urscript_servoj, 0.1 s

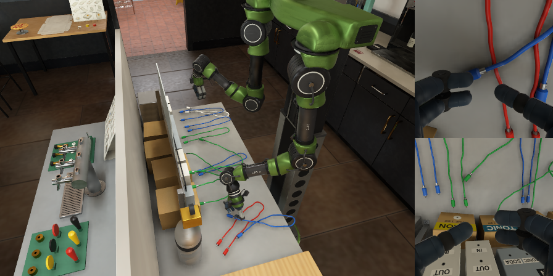R joints 38 -10 134 -18 -99 -145, 317 -420 350, 0 18 -98, -20 96 17, 23, tips 0 -21 130, 12 20 130, -12 19 130. L joints -20 -15 83 -31 -94 -44, 296 207 41, 5 1 -100, -34 94 0, 23, tips 0 20 130, 12 -20 131, -12 -20 131. Torso joints 816. Base. Camera 590 912 1229, -17 -73 -66, -97 25 -2
servoj([0.6563, -0.1695, 2.3348, -0.3119, -1.7253, -2.5368]) # right
rq_move(209) # right
set_thumb([0.000, -0.021, 0.130]) # right
set_index([0.012, 0.020, 0.130]) # right
set_middle([-0.012, 0.019, 0.130]) # right
servoj([-0.3510, -0.2636, 1.4544, -0.5439, -1.6379, -0.7654]) # left
rq_move(209) # left
set_thumb([0.000, 0.020, 0.130]) # left
set_index([0.012, -0.020, 0.131]) # left
set_middle([-0.012, -0.020, 0.131]) # left
set_torso([0.816])
set_base([0.000, 0.000, 0.0000])

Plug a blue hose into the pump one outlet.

servoj([-0.4015, -0.3115, 1.4911, -0.6545, -1.4762, -0.9727]) # left
set_index([0.012, -0.019, 0.131]) # left
set_middle([-0.012, -0.019, 0.131]) # left
